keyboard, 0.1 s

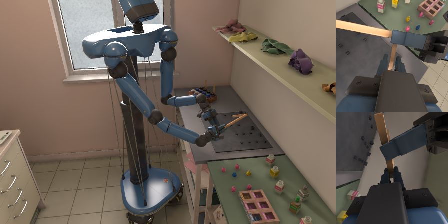R 356 909 1356, 76 0 65, -33 -86 38, 13. L 319 936 1398, 46 71 -54, -76 0 -65, 23. Base. Camera 1947, -1 50 87, 100 2 0

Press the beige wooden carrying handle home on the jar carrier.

R> x13 L> a1 r2 w2
